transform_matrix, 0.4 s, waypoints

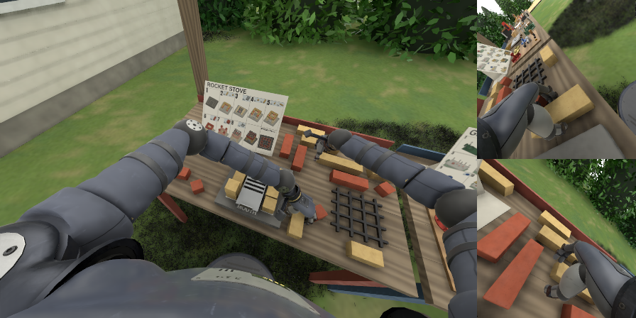R 670 -252 877, -1 0 -100, 98 -20 -1, 57, tips 15 11 124, 24 83 125, 6 83 125, -10 40 66, -21 39 59. L 361 -171 828, 0 1 -100, 17 99 1, 44, tips 15 -18 124, 24 -77 126, 6 -77 125, -10 -40 66, -22 -39 59. Base. Camera 122 15 1467, 59 12 -80, 21 -98 0
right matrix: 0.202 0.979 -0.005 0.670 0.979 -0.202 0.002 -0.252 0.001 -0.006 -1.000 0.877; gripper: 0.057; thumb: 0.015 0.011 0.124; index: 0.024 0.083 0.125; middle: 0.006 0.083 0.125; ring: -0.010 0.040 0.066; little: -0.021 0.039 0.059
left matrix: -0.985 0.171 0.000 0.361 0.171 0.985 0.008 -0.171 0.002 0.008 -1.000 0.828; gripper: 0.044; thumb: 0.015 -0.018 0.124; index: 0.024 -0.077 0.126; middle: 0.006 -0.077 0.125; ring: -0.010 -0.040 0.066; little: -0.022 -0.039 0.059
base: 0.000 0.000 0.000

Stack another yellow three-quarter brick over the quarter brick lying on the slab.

right matrix: 0.202 0.979 -0.006 0.670 0.979 -0.202 0.002 -0.252 0.001 -0.006 -1.000 0.878; gripper: 0.058; middle: 0.006 0.084 0.125
left matrix: -0.985 0.170 0.000 0.362 0.170 0.985 0.009 -0.172 0.002 0.009 -1.000 0.827; gripper: 0.027; thumb: 0.020 -0.062 0.108; index: 0.022 -0.052 0.119; middle: 0.005 -0.053 0.117; ring: -0.010 -0.040 0.061; little: -0.020 -0.040 0.055
